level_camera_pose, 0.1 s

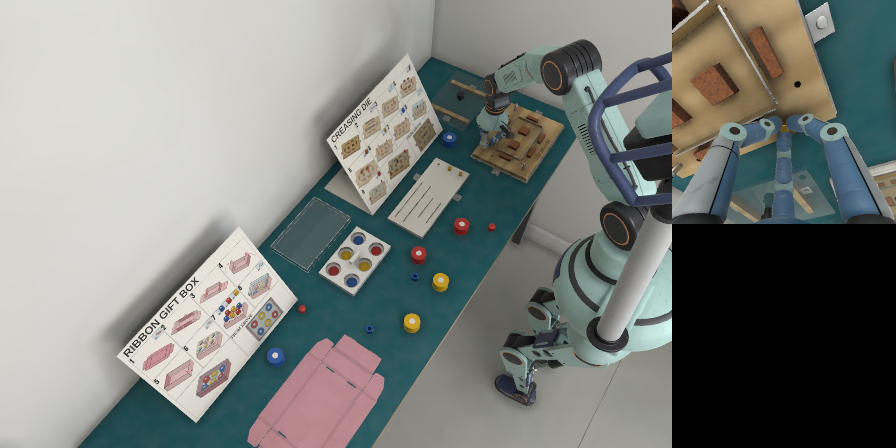R 385 1413 1205, 1 100 1, -100 1 7, 7, tips 0 -11 146, 10 6 146, -9 6 146. Base. Camera 1443, -7 84 54, 100 8 0
R596853551501600501400501507007t500500500i500500500m500500500 B500500500

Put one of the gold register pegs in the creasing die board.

R596853551501600501400501507006t500498500i501501500m499501500
